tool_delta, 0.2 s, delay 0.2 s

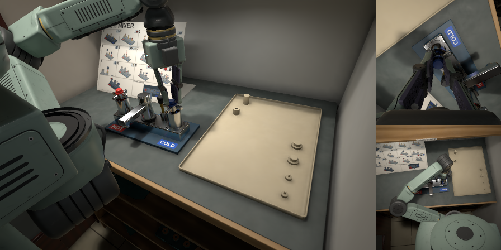R -69 262 492, 0 100 0, -89 0 -45, 18. Base. Camera 403, -5 59 81, 100 9 0

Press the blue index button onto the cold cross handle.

R500500496500500500515
